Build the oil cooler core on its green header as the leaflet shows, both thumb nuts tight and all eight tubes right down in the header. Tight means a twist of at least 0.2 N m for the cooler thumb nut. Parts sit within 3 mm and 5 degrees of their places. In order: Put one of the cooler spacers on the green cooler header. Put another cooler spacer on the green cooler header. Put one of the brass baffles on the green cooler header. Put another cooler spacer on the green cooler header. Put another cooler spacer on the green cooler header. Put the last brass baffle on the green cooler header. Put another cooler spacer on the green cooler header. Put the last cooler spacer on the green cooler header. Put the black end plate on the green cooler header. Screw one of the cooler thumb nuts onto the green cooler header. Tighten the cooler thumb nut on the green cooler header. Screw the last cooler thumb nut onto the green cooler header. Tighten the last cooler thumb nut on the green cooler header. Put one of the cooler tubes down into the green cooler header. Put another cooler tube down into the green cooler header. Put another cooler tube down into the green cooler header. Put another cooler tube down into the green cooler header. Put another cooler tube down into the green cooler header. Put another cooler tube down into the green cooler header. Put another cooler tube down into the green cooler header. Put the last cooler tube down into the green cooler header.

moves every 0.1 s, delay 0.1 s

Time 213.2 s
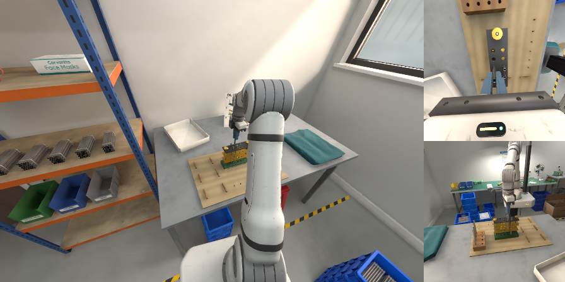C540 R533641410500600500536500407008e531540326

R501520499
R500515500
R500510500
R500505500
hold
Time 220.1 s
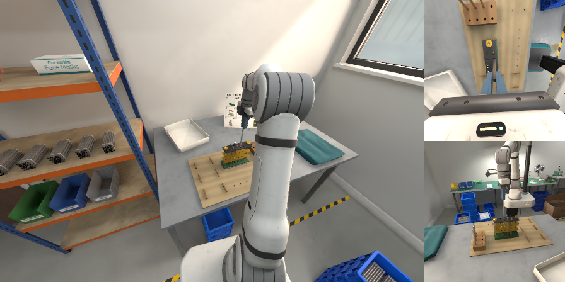C540 R542613405500600500536500407008e533533315

R500509500
R500513500
R500518500
R500526500
R500532500
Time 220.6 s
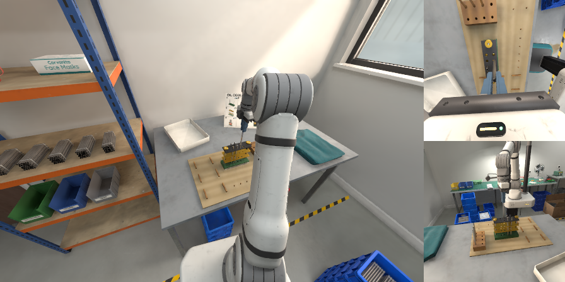C540 R542620405500600500536500407008e533534317

R500534500
R500533500
R500533500
R500533499
R500527499
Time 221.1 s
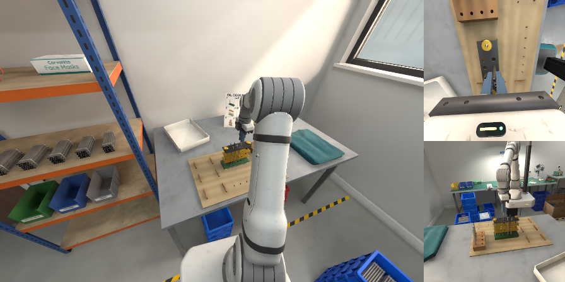C540 R542639405500600500536500407008e534538323

R500520500
R500515500
R500511500
R500505499
hold
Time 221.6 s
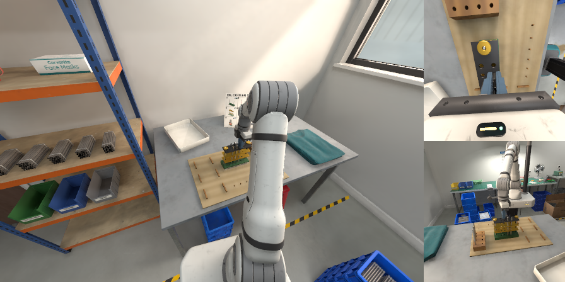C540 R542648405500600500536500407008e534540326

hold
hold
R501501500499500500512
hold
hold
hold
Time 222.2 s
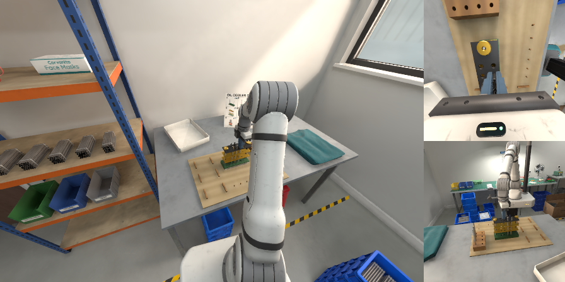C540 R542648405500600500536500407019e534541326

hold
hold
R500496500
R500489500
R501484500
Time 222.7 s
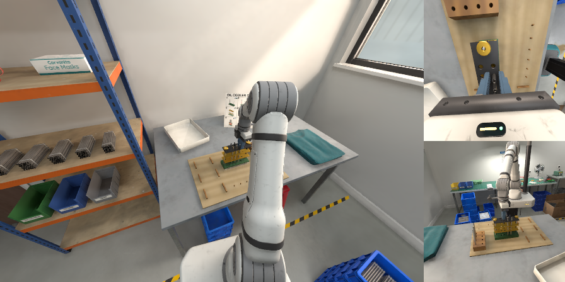C540 R542647405500600499536499407020e534540326

R504482502
R513484507
R525489513
R536493519
R542496524
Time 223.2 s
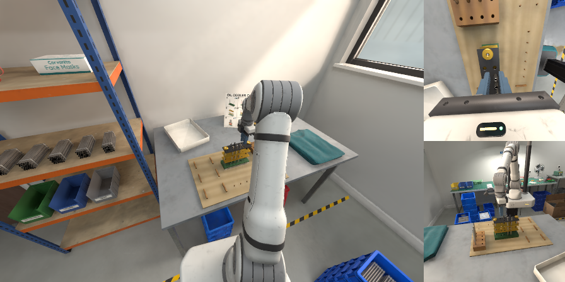C540 R552639411500600499536499407020e538542327

R546498525
R547499525
R547501526
R547504526
R543509523
